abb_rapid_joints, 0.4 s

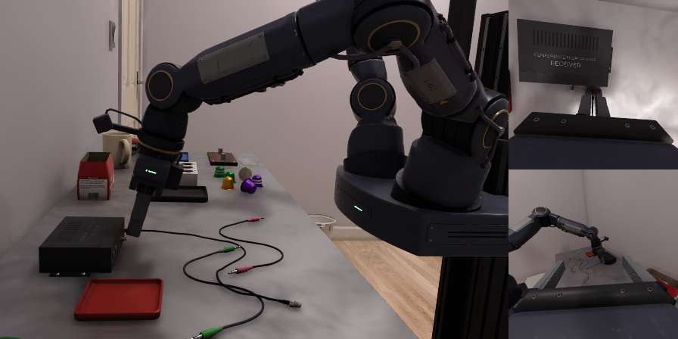R joints 26 9 6 129 78 70 37, 397 -120 1074, 40 91 -7, 92 -40 1, 110. L joints 30 55 44 82 112 -55 34, 608 233 827, 26 -5 -97, -1 -100 5, 7. Torso joints 472. Camera 537 958 1058, -15 -97 -18, -99 14 6
T_ROB_R: MoveAbsJ [26.1,8.6,5.9,128.6,77.6,69.6,37.1], vmax, fine, tool0;
T_ROB_R: g_MoveTo 110.0;
T_ROB_L: MoveAbsJ [29.9,55.3,44.0,82.0,112.4,-54.7,34.5], vmax, fine, tool0;
T_ROB_L: g_MoveTo 7.4;
Set_torso [471.7];

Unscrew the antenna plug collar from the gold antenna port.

T_ROB_R: MoveAbsJ [26.1,8.5,6.0,128.8,77.6,69.6,37.1], vmax, fine, tool0;
T_ROB_L: MoveAbsJ [53.5,72.8,67.6,72.3,139.6,-56.5,4.6], vmax, fine, tool0;
T_ROB_L: g_MoveTo 0.4;
